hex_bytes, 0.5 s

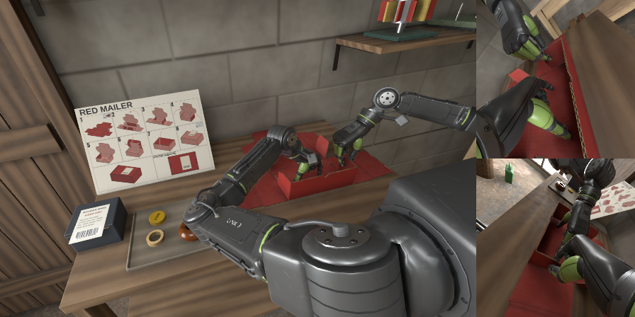R 316 483 624, 0 100 -7, -98 -1 -18, 0, tips 17 40 123, 17 52 124, 7 45 63, -10 43 56, -22 42 51. L 193 525 603, 0 100 1, -86 1 -51, 68, tips 15 11 124, 15 -102 125, 7 -43 74, -10 -40 66, -21 -39 60. Base. Camera 1379, -4 57 82, 100 8 0

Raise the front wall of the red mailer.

612821789800800800FFF7FB74982B7F28AD82B8008008008017F180E8008008007F87FF804800800800710800800800800800800800800800800800800800800800800800800
